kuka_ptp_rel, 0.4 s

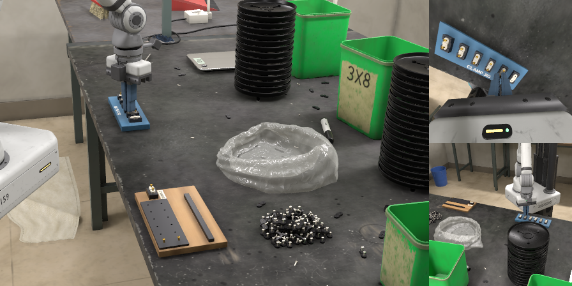R joints -57 16 126 0 38 167, 278 340 805, -1 -1 -100, 94 -34 0, 4. Torso joints 355. Camera 919 -1003 1385, -27 87 -42, 95 31 3

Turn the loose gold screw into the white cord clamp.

PTP_REL {A1 -0.01, A2 -0.25, A3 0.30, A4 -0.02, A5 -0.48, A6 0.19}
GRIP(18.7)
